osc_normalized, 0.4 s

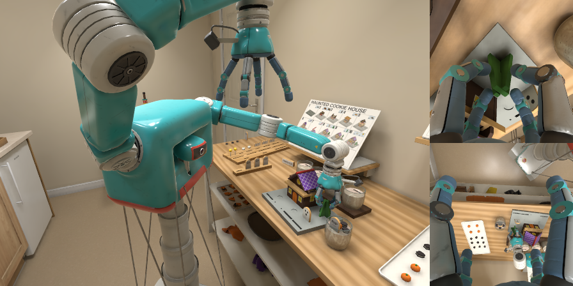R 372 -194 531, 0 0 -100, 0 100 0, 126, tips 0 -73 123, 72 0 123, 0 72 123, -72 0 123. L 589 162 76, -2 -2 -100, 61 -79 0, 35, tips 0 24 123, 26 0 124, 0 -25 123, -26 0 125. Base. Camera 469 -662 598, -35 88 -33, 93 35 -5

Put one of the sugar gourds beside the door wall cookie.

[0.000, 0.000, 0.000, 0.000, 0.000, 0.000, -1.00, 0.000, 0.000, 0.000, 0.000, 0.000, 0.000, 0.000, 0.000, 0.000, 0.000, 0.000, 0.000, 0.000, 0.005, 0.234, 0.000, 0.000, 0.000, 0.43, 0.000, 0.000, 0.000, -0.011, 0.000, -0.005, 0.000, 0.000, 0.000, 0.004, 0.000, -0.006, 0.000, 0.000, 0.000]
